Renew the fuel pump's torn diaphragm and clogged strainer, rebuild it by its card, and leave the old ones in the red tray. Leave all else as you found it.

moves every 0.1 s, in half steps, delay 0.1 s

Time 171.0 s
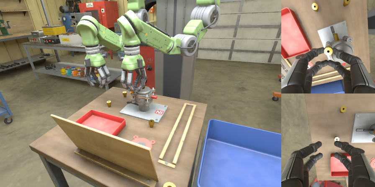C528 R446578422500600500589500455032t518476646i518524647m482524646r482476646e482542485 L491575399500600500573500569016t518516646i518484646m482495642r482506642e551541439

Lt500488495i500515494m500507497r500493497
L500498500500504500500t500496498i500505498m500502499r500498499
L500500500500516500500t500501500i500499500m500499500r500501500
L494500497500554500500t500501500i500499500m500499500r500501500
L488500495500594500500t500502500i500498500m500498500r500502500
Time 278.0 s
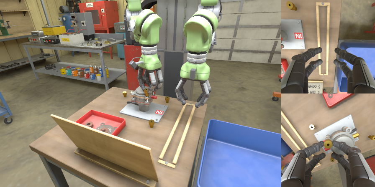C528 R508575397499600500451500587018t519483647i518518647m482515646r482485646e497524472 L545578373499600500589500455032t518524647i518476646m482477646r482524647e574538441

R505498486499612499500t500517492i500477489m500480490r500520490
R501498484500614500500i500477489m500486493
R497498486500614500500t500515493i500478490m500491496r500509495
R494496486500616500500r500509496
R490498488500616500500t500516493i500477489m500490495r500510495
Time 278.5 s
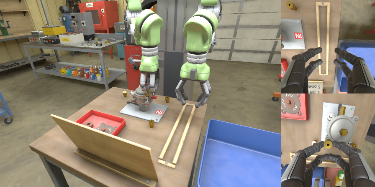C528 R508575392500600500553500585016t519485646i518516646m482506642r482495642e498529467 L545578373500600500589500455032t518524647i518476646m482477646r482524647e574538441

R487498491500616500500
R486496495499616501500
R484496496499616501500
R483498501500616500500
R483496503500616500500
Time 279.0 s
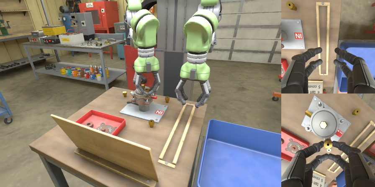C528 R503575391500600500600500492016t519485646i518516646m482506642r482495642e497533465 L545578373500600500589500455032t518524647i518476646m482477646r482524647e574538441

R485496508500614500500
R486496512500616500500
R489496515500616500500
R491498516500616500500
R495496517500616500500
